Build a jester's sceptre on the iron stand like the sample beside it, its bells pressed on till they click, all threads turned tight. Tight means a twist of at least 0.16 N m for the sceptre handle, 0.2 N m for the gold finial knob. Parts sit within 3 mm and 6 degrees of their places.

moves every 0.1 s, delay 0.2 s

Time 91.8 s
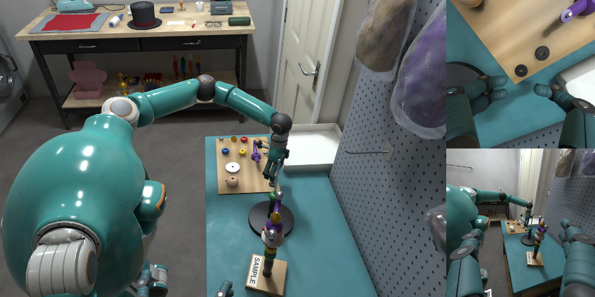C541 R482633316527508596596487474126t500425646i512574647m488574647e434695268 L547718464500600499555501584038t500528629i512473630m488473630e482645501

hold
hold
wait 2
L500502500
L500506500
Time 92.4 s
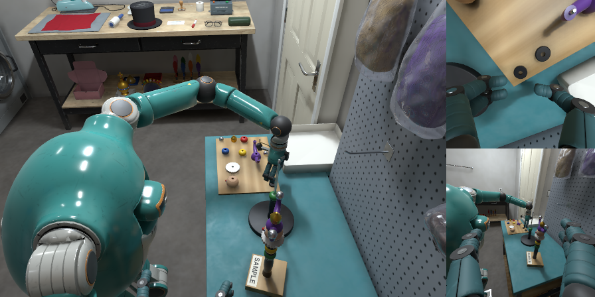C541 R482633316527508596596487474126t500425646i512574647m488574647e434695268 L547720464501600499555500584038t500528629i512473630m488473630e482646500

L499515501
L499522501
L499524500
L500522500
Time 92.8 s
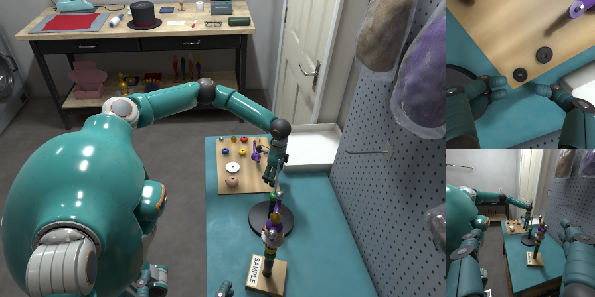C541 R482633316527508596596487474126t500425646i512574647m488574647e434695268 L547724465501600499555500584038t500528629i512473630m488473630e482647500

L500517500
L500511500
L500504500
L500502500
